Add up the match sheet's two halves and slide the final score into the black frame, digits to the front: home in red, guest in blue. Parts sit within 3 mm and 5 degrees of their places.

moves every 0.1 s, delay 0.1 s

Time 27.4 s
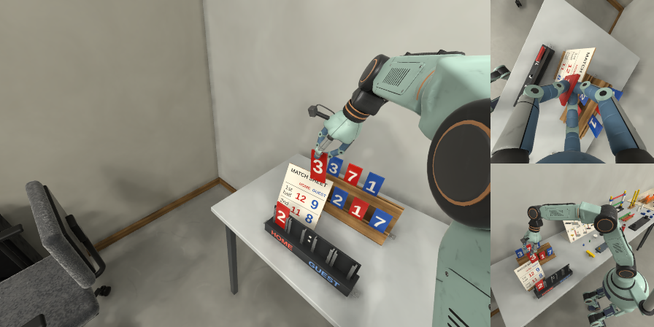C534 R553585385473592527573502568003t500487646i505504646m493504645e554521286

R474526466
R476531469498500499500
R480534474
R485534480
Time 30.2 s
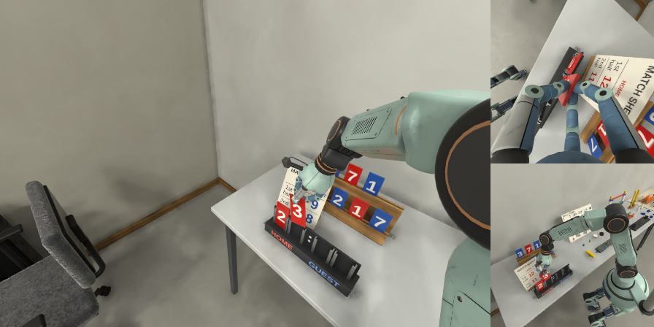C534 R539613369473594521571504571003t500487646i506504646m493504645e549517277

R504503496505500505500
R504503496504500505500
R504503496504500504500
R503503496504500503500
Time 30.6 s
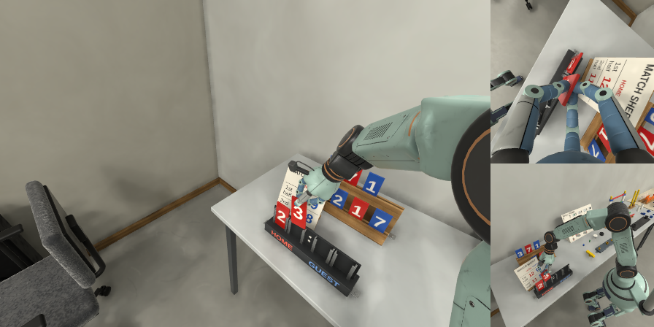C534 R540614368467591527570504571003t500487646i505504646m493504645e549516275

R503503496504501503500
R503504496503501503500i491492494m511494493
R502504496502501502500
R502504496502501502500
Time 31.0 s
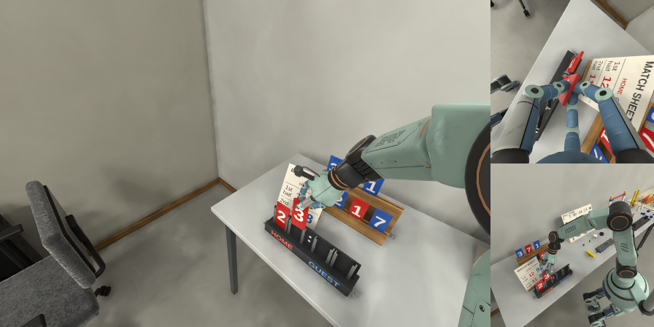C534 R541615366462587533570504571003t500487646i506504646m493504645e550515273

R502504497
R501505498
R500506499
R499506499
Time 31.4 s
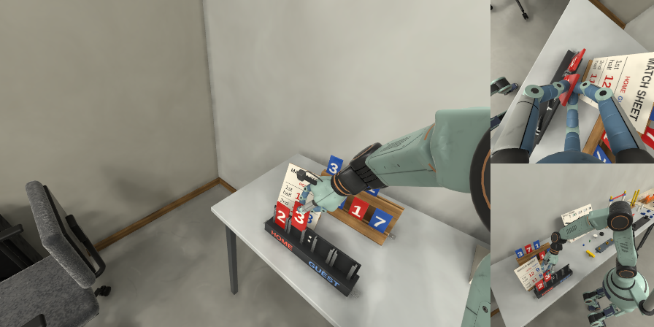C534 R542617365461585535571504570003t500487646i506504646m494505645e550515273

R500505499
R500505500i488492492m510493493
R500506500
R500506500
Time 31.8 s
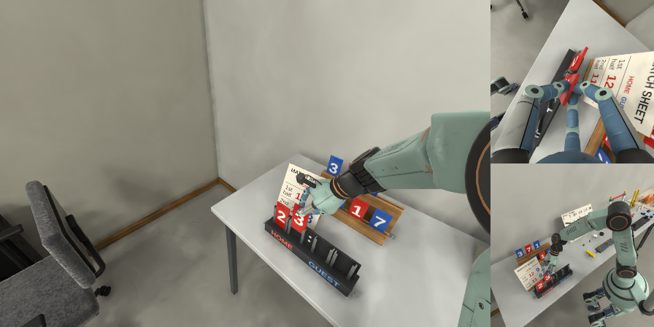C534 R542619364461585535571504570003t500487646i506504646m494505645e550515274

R500506500
R500506500
R500505500
R500505500
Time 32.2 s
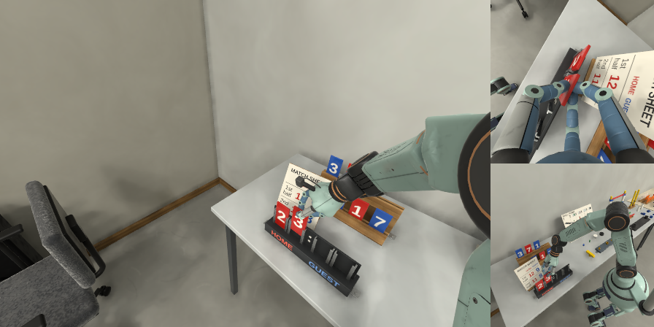C534 R542622364461585534571504570003t500487646i505504646m493504645e551516276

R500505500
R500506500
R500506500
R500506500
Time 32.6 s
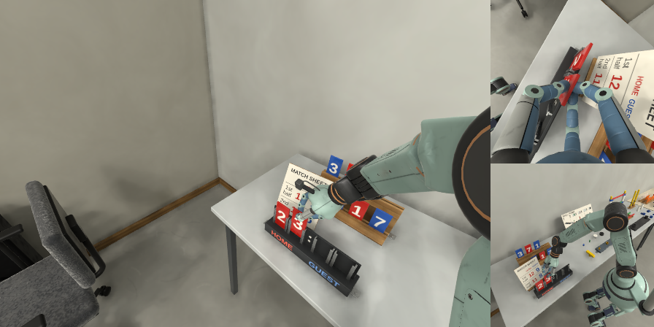C534 R542625364461585535571504570003t500487646i505504646m493504645e551517277

R500506500
R500505500
R500505500
R500505499
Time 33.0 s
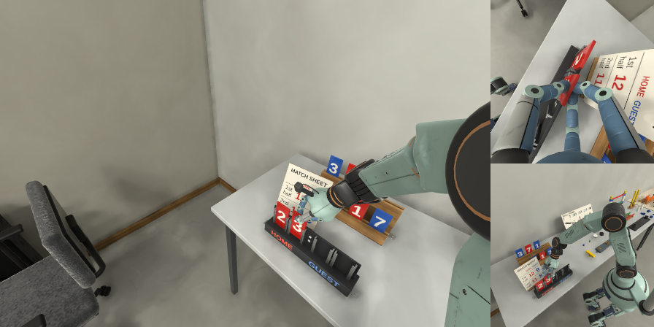C534 R542627365461585534571504570003t500487646i505504646m493504645e551517278

R500506499
R500506500
hold
hold
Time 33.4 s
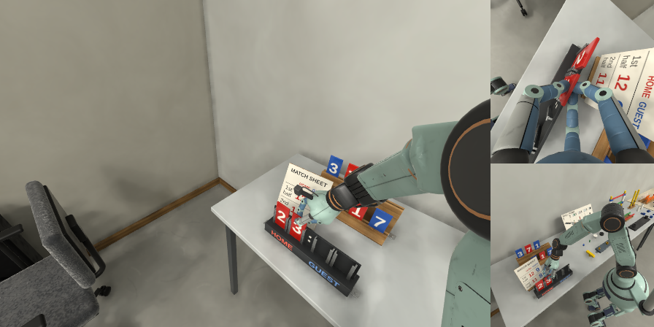C534 R542629364461585535571504570002t500487646i505504646m494504645e551518280

hold
Rt500505498i494496497m505497497
R500500500t500499500i499500500m501500500
R500496500t500498500i502501500m498501500
R500490500t500496500i504502500m497502500
R500481500t500490500i512506500m490505500
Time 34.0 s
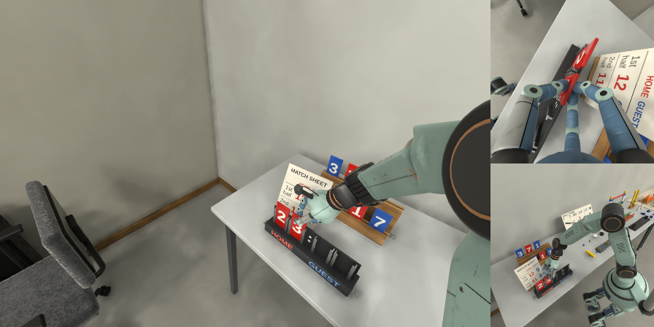C534 R542628364461585535571504570007t500485647i507505646m492505645e551518279

R501475501t500487500i514507500m487507501
R506477503t500492500i512506500
R512481506t500498500m493504501
R523483512
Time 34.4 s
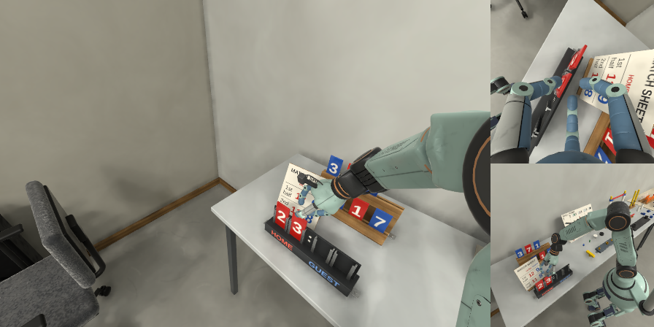C534 R544619365461585535571504570033t500473647i520512646m480512646e551516275

R534483517501501500500i502501500
R542485520m499500500
R546487522
R548489524500501499500
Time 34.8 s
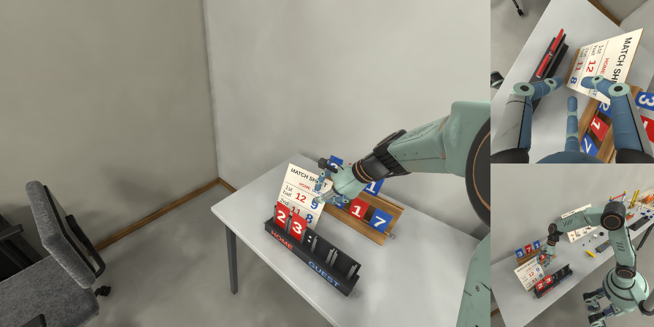C534 R559612373461585536571503570035t500474647i522513646m478513646e554517278

R548490524501501499500
R547492524501501499500
R548493524501501499500
R548494524501501499500
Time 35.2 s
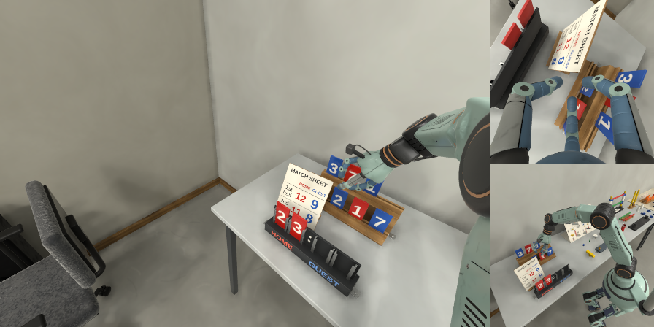C534 R580608383463585536572502569035t500474647i522513646m478513646e564523287

R548495524501501499500
R548497524501501499500
R547498523
R543500521
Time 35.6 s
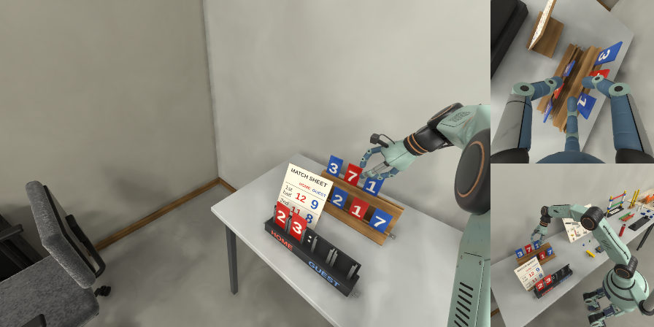C534 R601606394464586537573501569035t500474647i522513646m478513646e576534298

R537502518
R525505513
R515506508
R507504504501501500500
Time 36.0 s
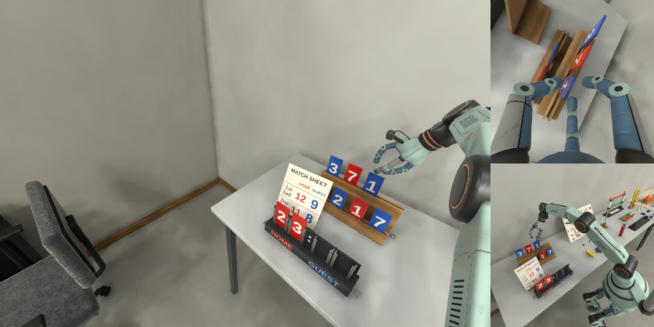C534 R614607400464586537573501569035t500474647i522513646m478513646e588548305

hold
hold
hold
hold
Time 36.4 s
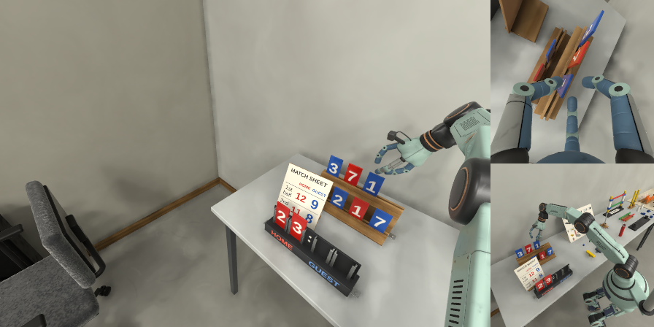C534 R616608401464585538573500568035t500474647i522513646m478513646e589550306

R499506501t500505500i497498500m504498500
R499512502
R500514502501500499500t500505500m504498500
R500514501t500505500i497498500m504498500
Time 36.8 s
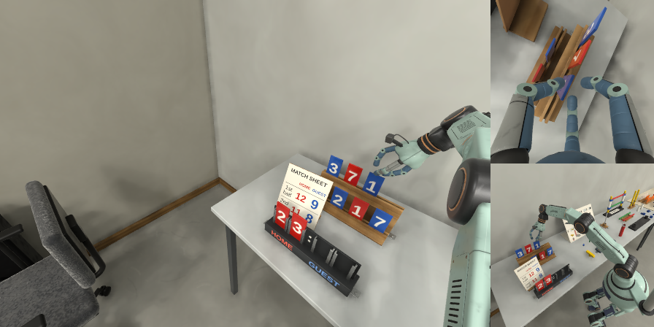C534 R616611402464585538573500568029t500479647i520512646m481511646e589551306

R500513500t500505500i497498500m504498500
R500512499t500505500i497498500m504498500
R500509500t500505500i497498500m504497500
R500506500t500505500i497498500m504497500
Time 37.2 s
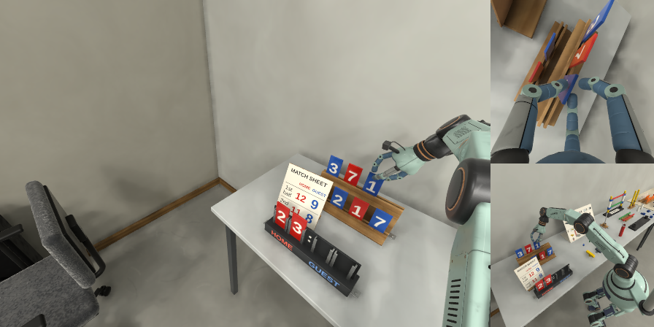C534 R616616402465585539573499568019t500484647i517510646m485509647e589551307

R500503500t500505500i497498500m504497500
Rt500505500i496498500m504497500
Rt500500499m500500499
Ri496497500m499500499
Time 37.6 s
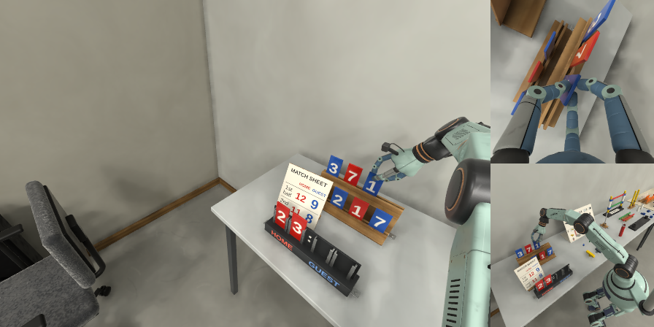C534 R616617402465585539573499568012t500489648i514509647m488507647e589551307

Ri496497500
Ri496497500
hold
Rt500504498i495497497m505497498
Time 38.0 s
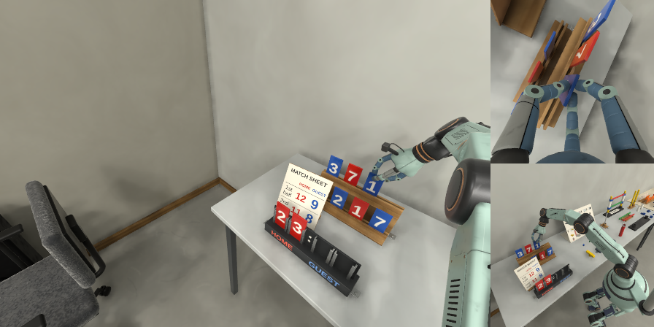C534 R616618402465585539573499568011t500487647i510507647m487508646e589551307

R500499500t500509496i491494494m510494495
R500491500t500511495i488492492m513492493
R499481499t500511495i490492493m509493494
R497478497t500511495m506494496
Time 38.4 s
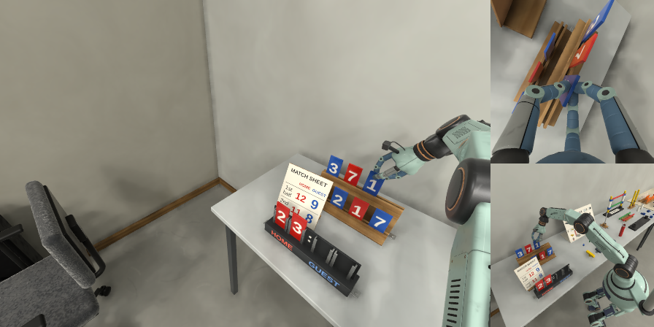C534 R616616402465585539573499568004t500488646i507506645m492506644e589551307

R493480494i493491494
R484484486499500500500m505493496
R474486478
R466488471498499499500
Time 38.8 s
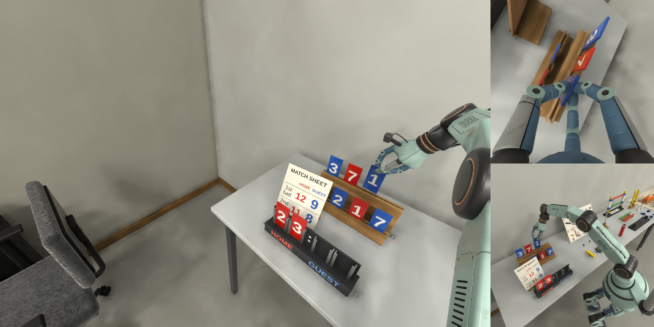C534 R611607397465585539573500568004t500488646i506506645m493505644e585544303

R461491467496499498500i494490495
R460494467495499497500
R460496467494499496500
R460498466494500496500
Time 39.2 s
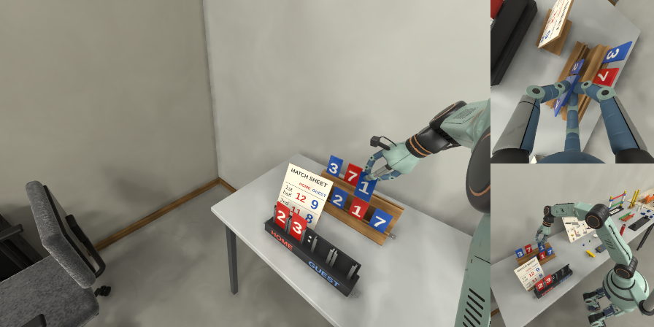C534 R594604383468588534573500569004t500488646i506505645m493505644e572528292

R460498467494500496500t500510495i490493494m508494495
R459499467494499496500
R460501467494499497500
R460502466495499498500
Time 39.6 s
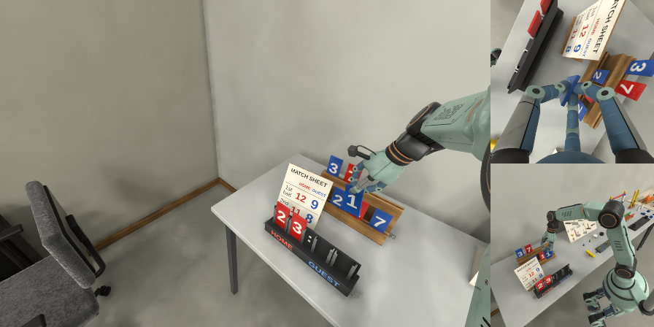C534 R577603368474593527573501569003t500488646i506506645m493505644e559518279

R461503467496499498500
R463505469
R467507472
R477508479499500500500i492492494
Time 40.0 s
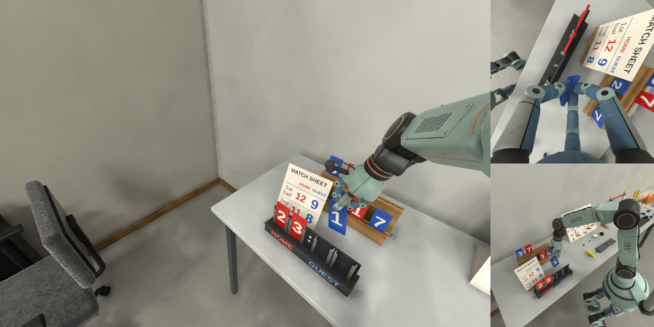C534 R560605354476594523572502569003t500488646i505506645m493505644e550512266

R486508487
R493505495
hold
hold
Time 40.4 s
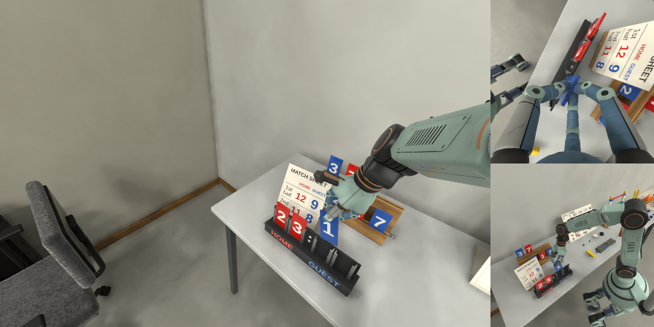C534 R554608349476595522572502569003t500488646i506506645m493505644e548511260

hold
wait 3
R501502501499499501500
R501504501497498503500
R502505502496497505500
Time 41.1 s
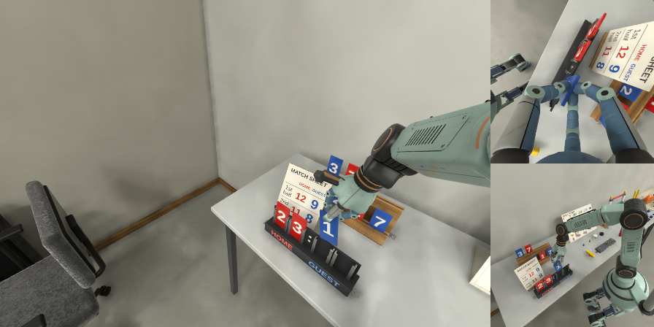C534 R555608349476595521572503570003t500488646i506506645m493505644e548511261

R502505502i492491494
R501506501
R500505500
R501504501
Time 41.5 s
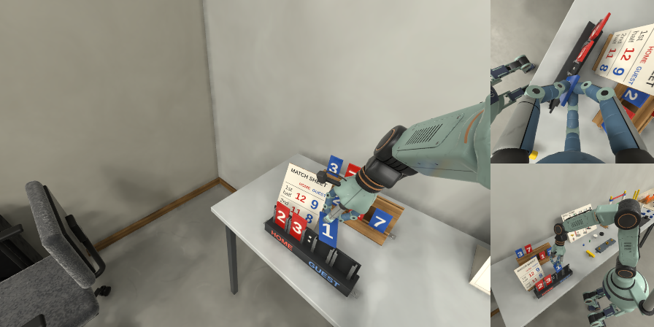C534 R555611349471594517570509571003t500488646i506505645m493505644e549512265

R503504503
R501503504
R498501505500499500500
R497500505
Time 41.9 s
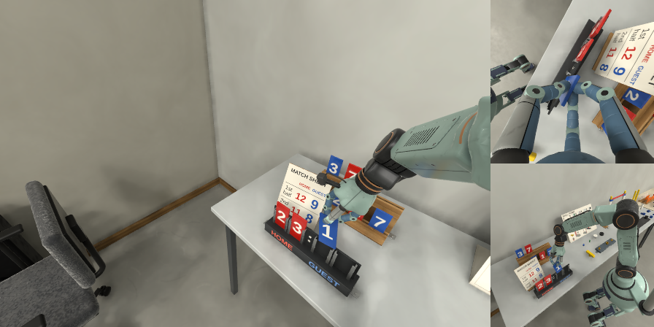C534 R555612350471594517570509571003t500488646i506505645m493505644e550513267

R497500504500499500500
R499502501502499502500
R502503498504499503500
R504503496504500504500
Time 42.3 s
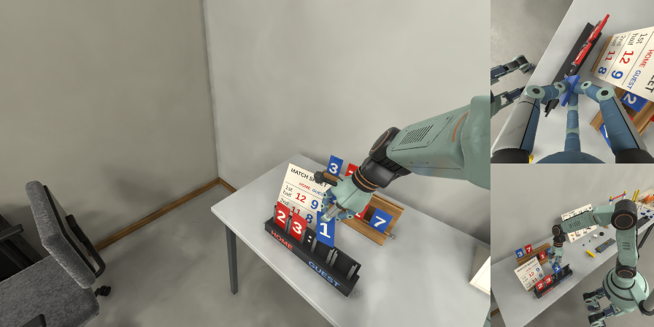C534 R554613352469594517568509573003t500488646i506505645m493505644e550513268

R504502496504500505500
R504503496505499505500i493490494
R504503496505499504500
R503503496504501503500
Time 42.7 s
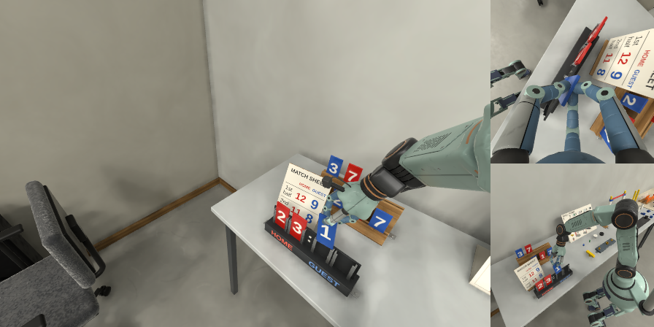C534 R556614351463590523567508574003t500488646i506505645m493505644e551513267

R503503496503501502500
R503503496503501502500
R502504496503502503500
R502504496
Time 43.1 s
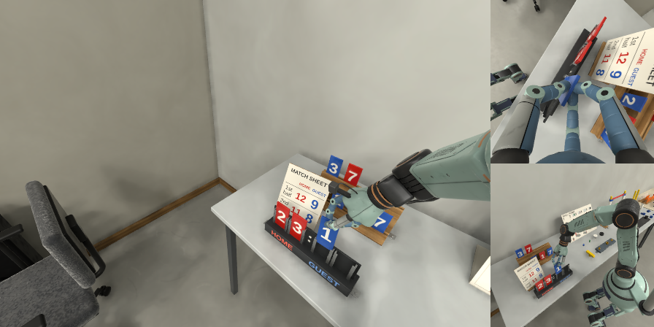C534 R557615349460587529568507573003t500488646i506505645m493505644e551512266

R502505497501501501500
R500505498
R500506499
R500506499
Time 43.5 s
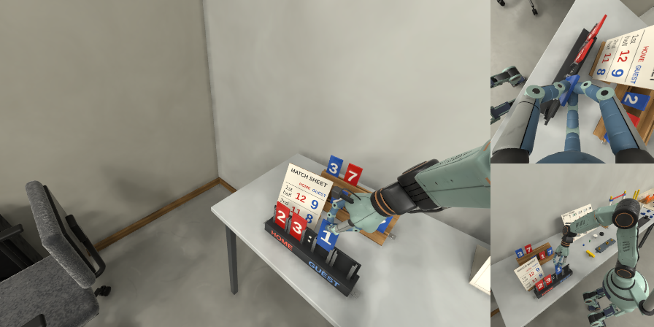C534 R558617348458585531569507572003t500488646i506505645m493505644e551512266

R500506499
R500505500
R500505500
R500506500
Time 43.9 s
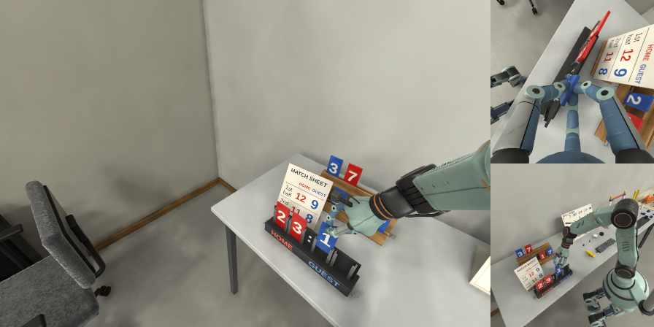C534 R558620347458585531569507572003t500488646i506505645m493505644e552513267

R500506500
R500505500
R500505500
R500506500
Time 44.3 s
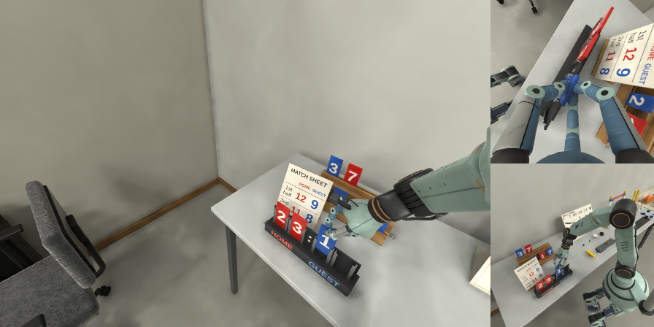C534 R558622347458585531569507572003t500488646i506505645m493505644e552513269

R500506500
R500505500
R500505500
R500506500i493489493m507493495
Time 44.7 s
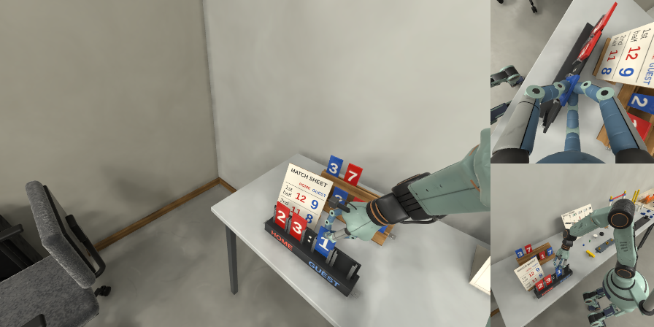C534 R558625347458585531569507572003t500488646i506505645m493505644e553514270

R500506500
R500506500
R500506500
R500505500
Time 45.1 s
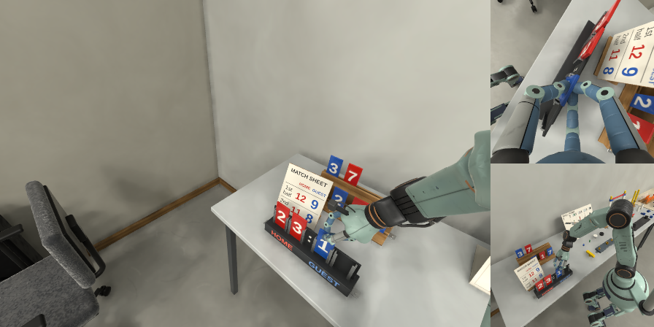C534 R558627347459585531569507572003t500488647i506505645m493505644e554514272

R500505500
R500505500
Ri491494494m508495495
R500500500
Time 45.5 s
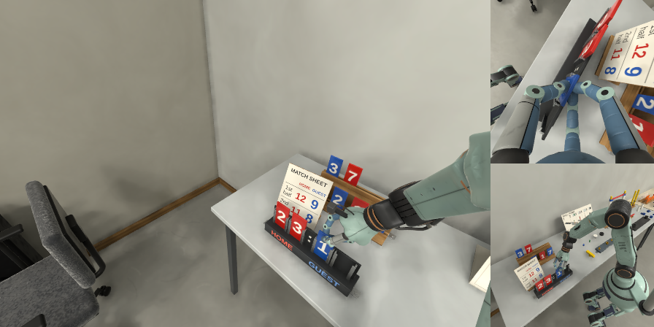C534 R558629348458585531569507572003t500488647i506504645m493505644e554515273

hold
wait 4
R500500500t500507497i494495496m505496497
R500498500t500502499i498498499m502499499
R500495500t500499500i501501500m499501500
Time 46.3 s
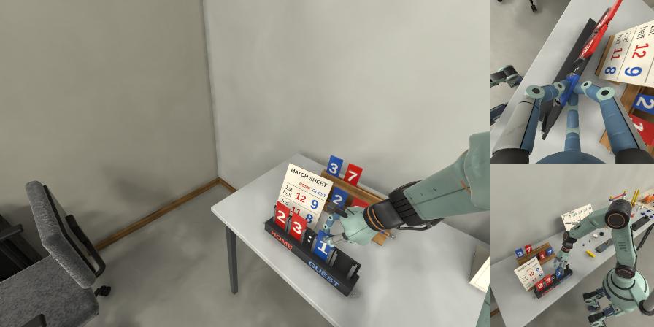C534 R558629347459585531569507572003t500488646i506505645m493505644e554515273

R500490500t500497500i503502500m497502500
R500483500t500495500i506503500m495502500
R500479500t500487499i515507500m488506501
R503482502t500489500i513506501m488505502
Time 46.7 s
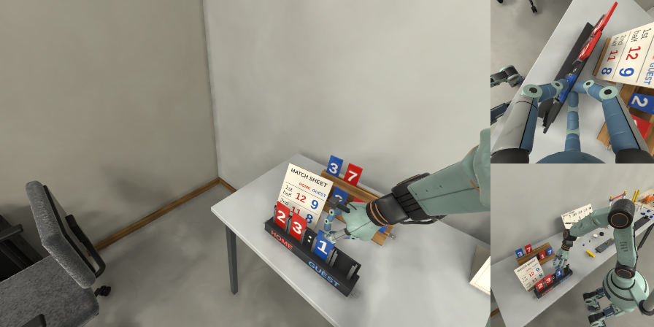C534 R558623347459585531569507572012t500483647i510508645m490507644e553514270

R508486504t500493500m491504502
R517492508m495502501
R526495513i502500501
R535498518500501499500
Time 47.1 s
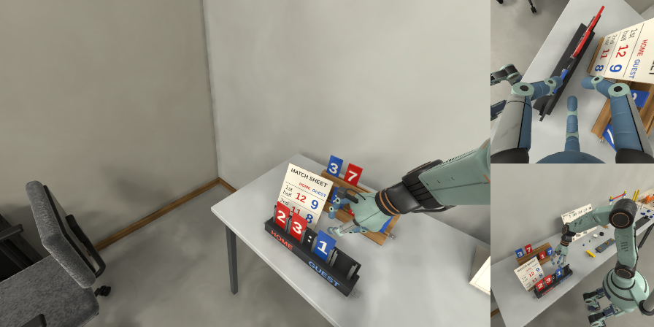C534 R563618350459585531569507572034t500474647i521513646m479512646e553513269

R543500521501501498500
R546502522501502498500
R546503522501502497500
R547505523502503497500m499500500
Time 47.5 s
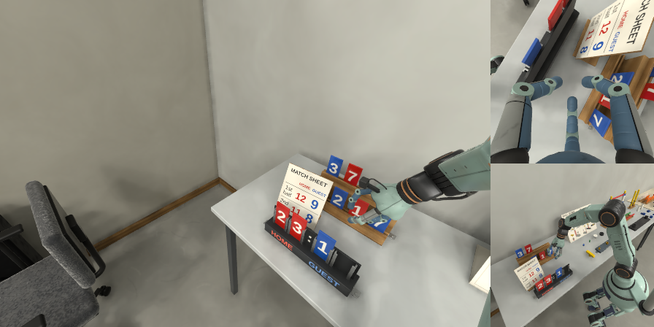C534 R582618359461586532570505571035t500474647i522513647m478513646e561518278

R546506523502503497500
R546507522
R545508521501502498500
R541510520
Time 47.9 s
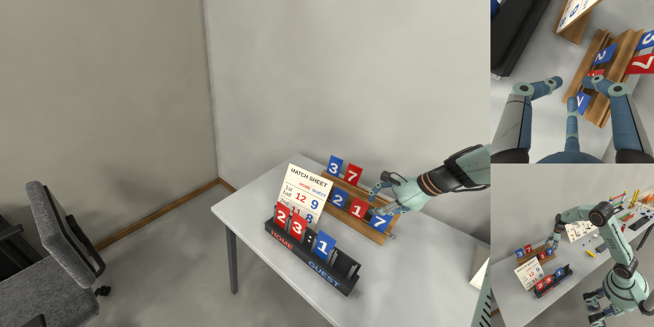C534 R600620368464587535572502569036t500474647i522513647m478513646e573525287

R534511517
R523511512501500499500
R514510507
R506506503
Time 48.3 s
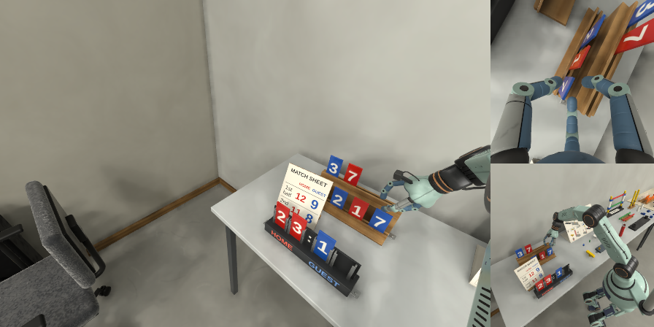C534 R615626375466587536573501568036t500474647i522513647m478513646e583534294

hold
R500500500
hold
hold
R500506500t500505500i496497500m504498500
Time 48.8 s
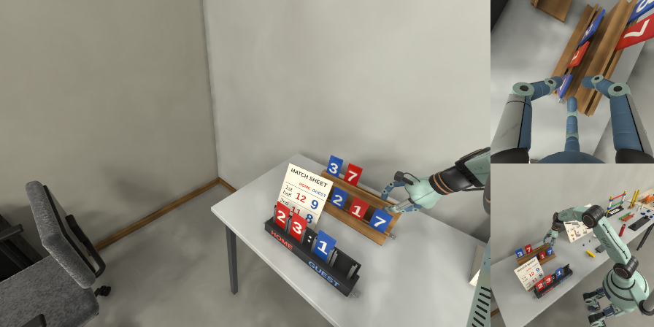C534 R616627376466587536573500568036t500474647i522513647m478513646e584536295

R500512500500501500500
R500515500t500505500i496497500
R500515499t500505500i495498500m504498500
R500514500t500505500i495498500m504498500
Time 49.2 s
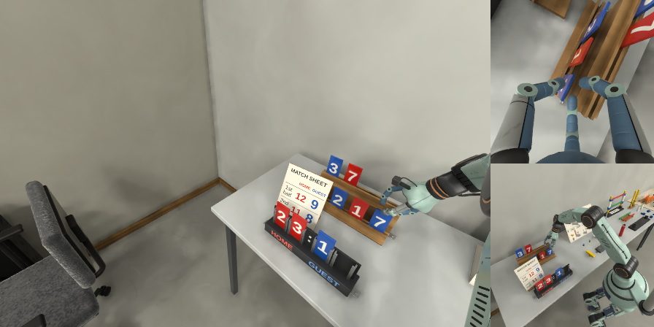C534 R616632376466587536574500568026t500479647i518510647m481511646e585537296

R500512500t500505500i495498500m504498500
R500510500t500505500i495497500m504498500
R500507500t500505500i495497500m504498500
Rt500505500i495497500m504498500
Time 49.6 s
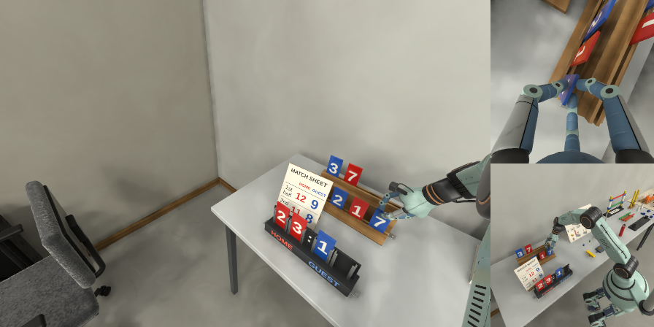C534 R616637376466587536574500568015t500486647i513508647m486508646e586539298

Rt500505500i495497500m504498500
Rt500500499i500499499m504497500
Rt500499499m505497500
Rm505496500
Rm505496500
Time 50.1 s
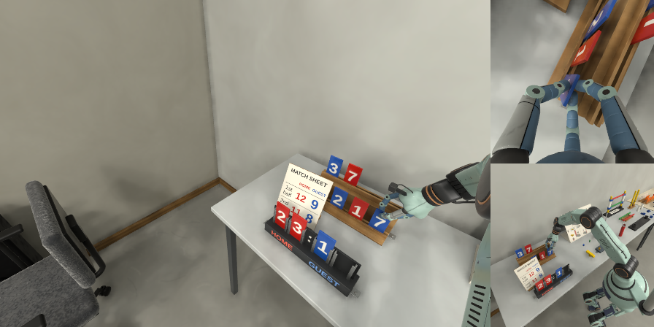C534 R616637376467587536574500568010t500487647i510507647m490507647e586539298

hold
Rt500505498i495497498m505496496
R500499500t500510496i490494495m510494493
R500491500t500513494i487492492m512492490
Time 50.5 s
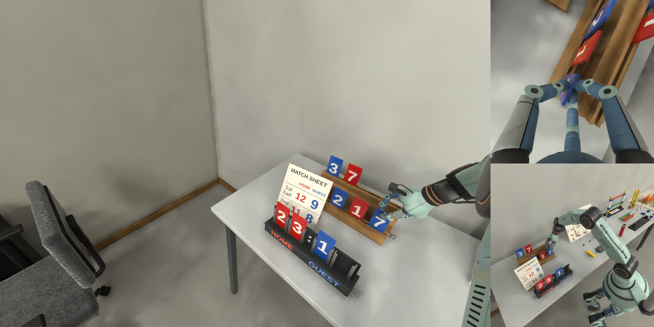C534 R616637376467587536574500568007t500486647i510506646m493505648e586539298

R500482499i490493493m511492492
R497479498i490493493m511491492
R493481495i491493494m510491493
R485481489499500500500i489493494m512491492
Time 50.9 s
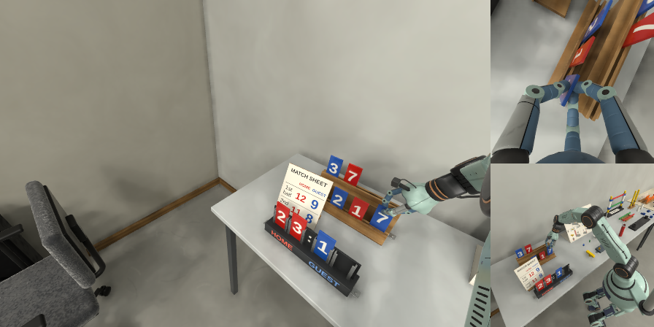C534 R616631375467587537574500568003t500488646i507505645m495505646e584536296

R476480482498500499500
R468479476497499498500
R464479473495499497500
R461480472494499496500
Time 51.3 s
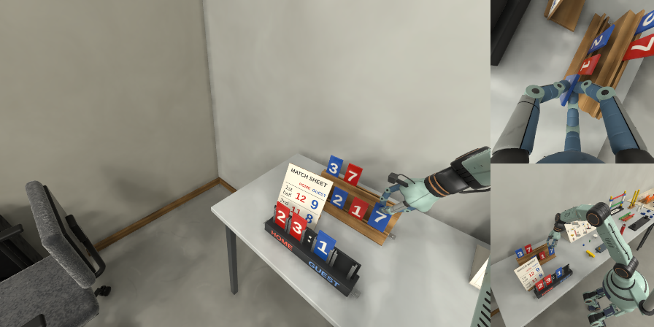C534 R606622368468588534574500568003t500488646i507505645m495505646e575527289

R461481472493498496500
R460481471492498496500
R460482471492498496500
R460484470493499497500
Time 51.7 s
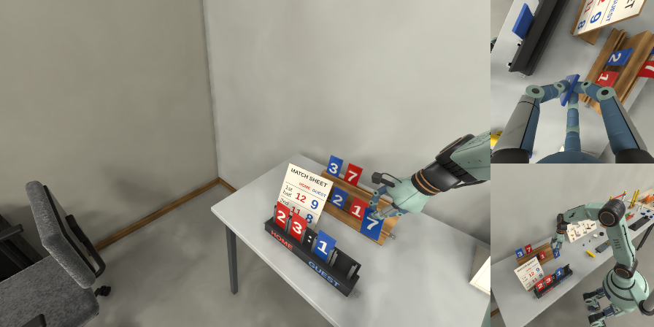C534 R589614355473593525572502569003t500488646i507505645m495505646e561517276

R460486470495499498500
R463489473497499499500
R468493476
R478498483498500500500
